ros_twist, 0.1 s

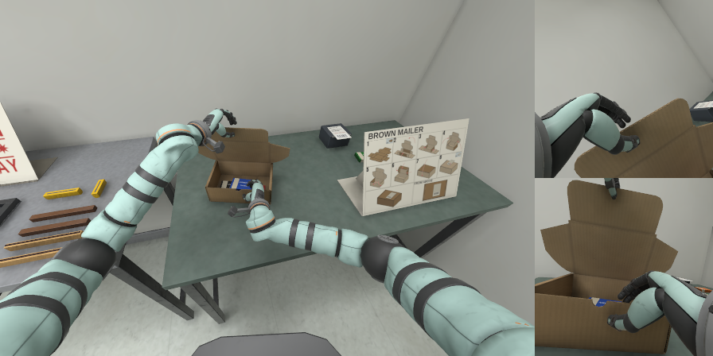R 593 48 75, 60 48 -64, 80 -43 42, 29, tips 13 19 105, 17 60 105, 3 60 105. L 664 82 287, 54 -47 -70, -76 8 -65, 24, tips 13 -20 104, 18 -57 105, 4 -57 105. Base. Head -2 39. Camera 133 -3 596, 71 -3 -71, -4 -100 0

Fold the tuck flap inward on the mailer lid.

right_twist: {linear: {x: -0.018, y: 0.006, z: -0.028}, angular: {x: 0.00, y: 0.00, z: 0.00}}
right_gripper: {position: 0.029}
right_thumb: {thumb_x: 0.000, thumb_y: 0.000, thumb_z: 0.000}
right_index: {index_x: 0.000, index_y: 0.000, index_z: 0.000}
right_middle: {middle_x: 0.000, middle_y: 0.000, middle_z: 0.000}
left_twist: {linear: {x: -0.001, y: -0.001, z: -0.019}, angular: {x: 0.00, y: 0.00, z: 0.00}}
left_gripper: {position: 0.016}
left_thumb: {thumb_x: 0.000, thumb_y: -0.015, thumb_z: 0.000}
left_index: {index_x: 0.000, index_y: 0.017, index_z: 0.000}
left_middle: {middle_x: 0.000, middle_y: 0.018, middle_z: 0.000}
cmd_vel: {linear: {x: 0.000, y: 0.000}, angular: {z: 0.00}}
head: {pan: 0.00, tilt: 0.00}
